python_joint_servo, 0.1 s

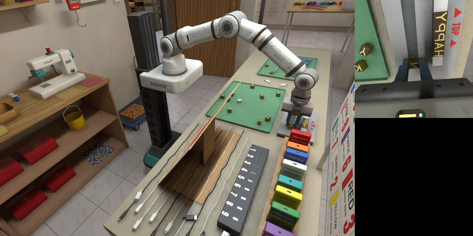R joints 10 65 58 0 57 -100, 759 -120 41, 0 -1 -100, 100 1 0, 21. Torso joints 573. Base. Camera 737 -964 642, -47 65 -59, 84 53 -9
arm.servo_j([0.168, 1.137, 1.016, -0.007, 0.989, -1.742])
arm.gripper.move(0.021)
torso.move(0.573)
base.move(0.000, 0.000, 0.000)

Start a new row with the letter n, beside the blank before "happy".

arm.servo_j([0.171, 1.144, 1.015, -0.008, 0.982, -1.745])
arm.gripper.move(0.015)
